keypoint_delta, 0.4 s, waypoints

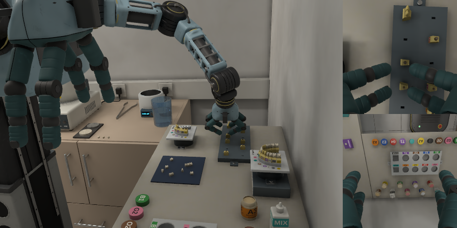R -127 114 332, 0 100 0, 23 0 97, 112, tips 19 -66 131, 19 66 131, -19 66 131, -19 -66 131. L 150 445 952, 6 93 37, 98 1 -18, 21, tips 19 19 109, 19 -18 110, -19 -19 109, -19 18 109. Base. Camera 489, -3 36 93, 100 8 0

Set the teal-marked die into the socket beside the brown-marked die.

R500500500t500500500i500500500m500500500r500500500 L505528499506500496507501499t500499500i500500500m500500500r500500500 B500500500
